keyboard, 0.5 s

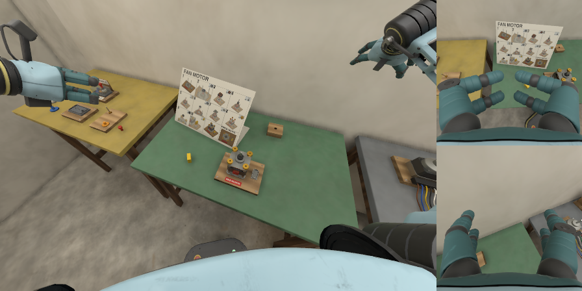R 517 207 492, 58 57 58, 71 0 -70, 112, tips 18 -64 132, 19 64 131, -19 64 132, -19 -64 131. L -308 205 344, 35 58 74, 90 0 -43, 14, tips 19 15 109, 19 -15 109, -19 -15 109, -19 15 109. Base. Camera 1446, 0 79 61, 100 0 0

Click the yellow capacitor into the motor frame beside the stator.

R> a105 f12 s16 k16 q15 l1 x40 thumb 0 13 -3 index 0 -13 -3 middle 0 -11 -2 ring 0 13 -4
